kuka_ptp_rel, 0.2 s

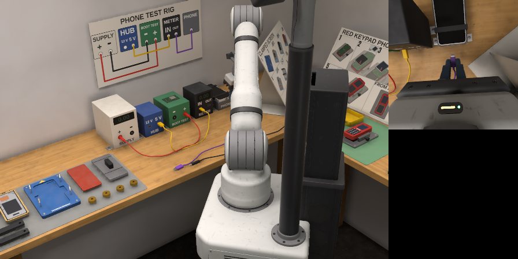R joints 81 43 88 22 35 -55, 210 -646 75, 25 -22 -94, -67 -74 0, 11. Torso joints 450. Base. Camera -111 1157 976, 23 -84 -50, -97 -24 -4

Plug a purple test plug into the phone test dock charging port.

PTP_REL {A1 -0.53, A2 2.08, A3 -1.66, A4 0.08, A5 -0.54, A6 0.34}
GRIP(0.0)
